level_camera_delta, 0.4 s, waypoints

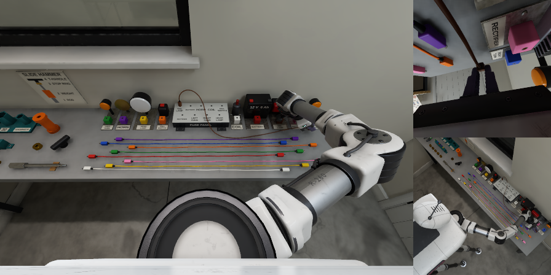R 479 602 482, 75 66 -5, 6 0 100, 13. Base. Head 0 55. Camera 1450, 0 82 57, 100 0 0

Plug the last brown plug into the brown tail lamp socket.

R468448514509531542487 B500500500 E499500
